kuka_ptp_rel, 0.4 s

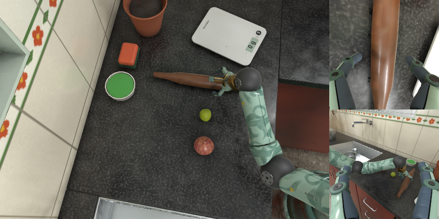R joints 42 25 4 130 101 -79 68, 331 -70 1180, 18 98 -7, 97 -16 17, 83, tips 0 -49 96, 0 49 97. L joints 46 13 -20 81 12 -87 157, 554 160 897, 52 6 -85, 66 -66 36, 56, tips 0 33 96, 0 -33 97. Torso joints 374. Camera 296 502 1733, 31 -17 -93, -57 -82 -4

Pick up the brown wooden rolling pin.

R: PTP_REL {A1 0.06, A2 0.02, A3 0.01, A4 0.03, A5 0.02, A6 0.00, A7 0.07}
L: PTP_REL {A1 0.98, A2 -1.20, A3 -0.21, A4 -7.01, A5 -0.66, A6 5.62, A7 -0.99}
L: GRIP(49.4)
L: SET_thumb({thumb_x 0.0, thumb_y -2.7, thumb_z 0.0})
L: SET_index({index_x 0.0, index_y 6.2, index_z -0.5})
